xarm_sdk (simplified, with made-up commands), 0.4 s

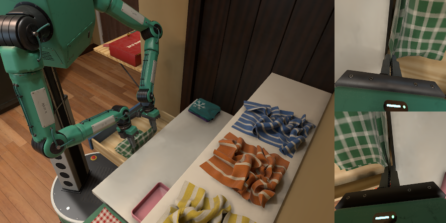R 342 -49 808, 30 -13 -94, 86 -39 33, 3. L 423 103 808, 26 -15 -95, -81 49 -30, 4. Base. Camera 649 -884 1812, -12 75 -66, 98 18 3
right.set_servo_cartesian([341.6, -48.5, 807.6, 160.8, -0.2, 65.5])
right.set_gripper_position(24)
left.set_servo_cartesian([422.6, 103.2, 807.6, -162.3, 0.5, -121.1])
left.set_gripper_position(30)
base.move(0.0, 0.0, 0.0)

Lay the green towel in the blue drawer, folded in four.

right.set_servo_cartesian([324.3, -38.9, 803.7, 159.8, -0.5, 65.6])
right.set_gripper_position(46)
left.set_servo_cartesian([405.2, 113.6, 803.6, -161.2, 0.6, -121.1])
left.set_gripper_position(0)
